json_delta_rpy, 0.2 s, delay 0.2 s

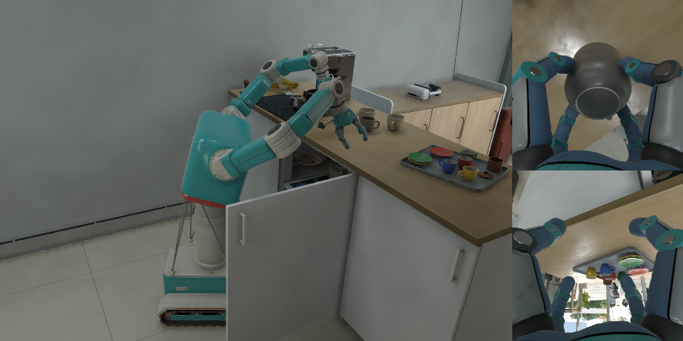R 560 -273 1008, 49 0 -87, 62 70 35, 84, tips 0 -49 123, 49 0 123, 0 49 123, -49 0 123. L 565 219 997, 37 -5 -93, 48 -84 24, 60, tips 0 38 123, 37 0 123, 0 -36 123, -37 0 123. Base. Camera 131 -1836 1618, 4 90 -43, 100 -3 3

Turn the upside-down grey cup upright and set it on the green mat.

{"right": {"position": {"x": -0.1, "y": 0.4, "z": 0.2}}, "left": {"position": {"x": 0.0, "y": 1.5, "z": 0.3}, "grip": 0.36}, "base": {"forward": -50.5, "left": -8.8, "turn_left": 6.7}}
